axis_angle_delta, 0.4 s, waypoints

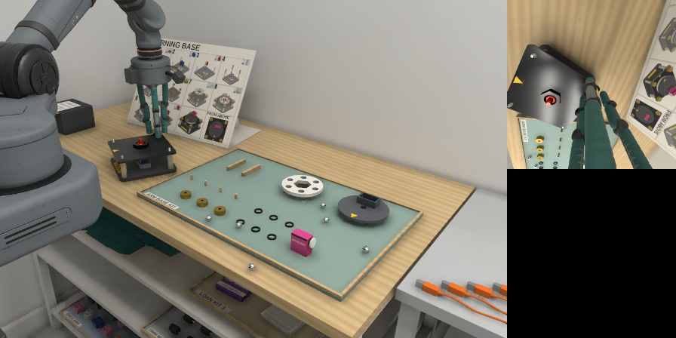R 554 305 877, 1 0 -100, 57 82 0, 33. Camera -171 -648 1319, 69 58 -43, 64 -77 1

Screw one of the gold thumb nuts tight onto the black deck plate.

position: 0.0 0.0 0.0; rotation: 0.00 0.00 1.00 30.1; gripper: 1.9
